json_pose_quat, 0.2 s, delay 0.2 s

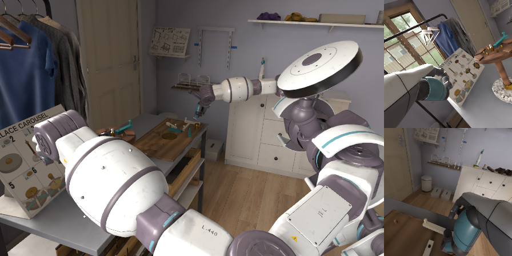R 502 -803 867, 32 -12 -94, -36 -93 0, 16, tips 24 33 133, 26 84 136, 9 54 92. L 911 202 1065, 24 -23 -94, -66 67 -33, 0, tips 45 -96 117, 40 -136 150, 7 -49 81. Base. Camera 538 864 1469, 0 -93 -37, -100 -1 4
{"right": {"position": [0.502, -0.803, 0.867], "rotation": [0.031, 0.968, -0.179, 0.172], "gripper": 0.016, "thumb": [0.024, 0.033, 0.133], "index": [0.026, 0.084, 0.136], "middle": [0.009, 0.054, 0.092]}, "left": {"position": [0.911, 0.202, 1.065], "rotation": [0.067, -0.374, 0.912, -0.156], "gripper": 0.000, "thumb": [0.045, -0.096, 0.117], "index": [0.040, -0.136, 0.150], "middle": [0.007, -0.049, 0.081]}, "base": [0.000, 0.000, 0.000]}

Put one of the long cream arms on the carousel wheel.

{"right": {"position": [0.542, -0.816, 0.842], "rotation": [0.030, 0.968, -0.179, 0.176], "index": [0.026, 0.083, 0.136], "middle": [0.009, 0.055, 0.092]}, "left": {"position": [0.912, 0.201, 1.064], "index": [0.040, -0.136, 0.149], "middle": [0.007, -0.050, 0.081]}, "base": [0.000, 0.000, 0.001]}
